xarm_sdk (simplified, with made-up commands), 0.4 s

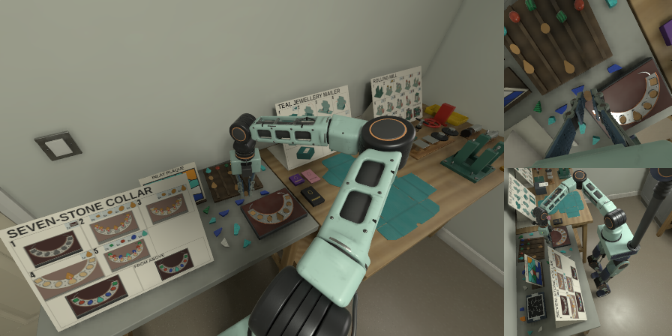R 479 -146 931, 1 -1 -100, -35 -94 0, 17. Base. Head -29 43. Camera -7 95 1557, 64 -35 -68, -48 -88 0
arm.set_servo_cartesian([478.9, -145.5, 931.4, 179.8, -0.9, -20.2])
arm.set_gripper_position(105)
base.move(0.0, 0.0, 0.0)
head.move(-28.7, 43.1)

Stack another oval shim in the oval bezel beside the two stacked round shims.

arm.set_servo_cartesian([386.7, -164.2, 927.4, 179.8, -0.6, -25.6])
arm.set_gripper_position(99)
base.move(-0.1, 0.0, 0.0)
